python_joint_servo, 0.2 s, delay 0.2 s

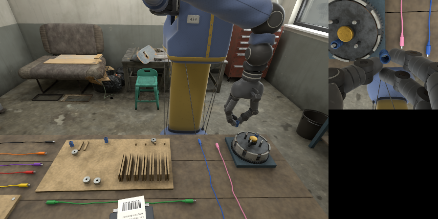R joints 105 10 -111 104 -69 9 -84, 677 99 160, 0 0 -100, -5 -100 0, 0, tips 0 -12 176, 15 17 179, -15 4 175. Torso joints 732. Base. Camera 1229 -190 579, -82 -1 -57, -2 100 1
arm.servo_j([1.830, 0.176, -1.943, 1.822, -1.196, 0.159, -1.462])
arm.gripper.move(0.000)
arm.move_thumb(0.000, -0.012, 0.176)
arm.move_index(0.015, 0.017, 0.179)
arm.move_middle(-0.015, 0.004, 0.175)
torso.move(0.732)
base.move(0.000, 0.000, 0.000)

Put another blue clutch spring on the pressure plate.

arm.servo_j([1.806, 0.091, -1.935, 1.750, -1.192, 0.155, -1.482])
arm.move_thumb(0.000, -0.004, 0.173)
arm.move_index(0.015, 0.004, 0.174)
